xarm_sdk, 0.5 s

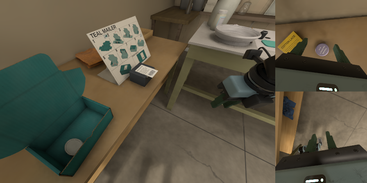R 419 -274 162, 21 0 -98, 0 -100 0, 30. L 541 706 70, 28 21 -94, 62 -78 0, 83. Base. Head 0 48. Camera 226 0 437, 67 0 -74, 0 -100 0
right.set_servo_cartesian([419.3, -274.1, 161.7, -179.9, -11.9, -0.1])
right.set_gripper_position(232)
left.set_servo_cartesian([541.1, 706.5, 69.9, 179.8, -20.4, 38.4])
left.set_gripper_position(643)
base.move(0.0, 0.0, 0.0)
head.move(0.1, 47.9)

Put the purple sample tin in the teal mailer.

right.set_servo_cartesian([419.6, -274.1, 161.4, -179.9, -11.9, -0.1])
left.set_servo_cartesian([528.1, 678.9, 29.2, 179.8, -20.3, 38.4])
left.set_gripper_position(621)
